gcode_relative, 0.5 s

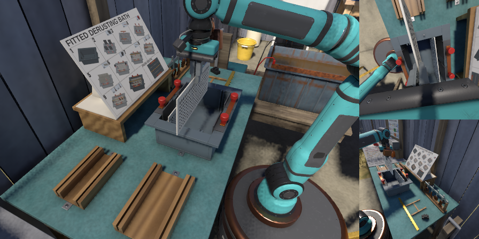R 435 214 289, 0 1 -100, 99 12 0, 3. Base. Camera 165 759 639, 39 -65 -65, -86 -52 0

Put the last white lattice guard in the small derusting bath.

G91 G1 X-21.0 Y-69.9 Z-29.6 A0.0 B0.0 C0.0 S0.4
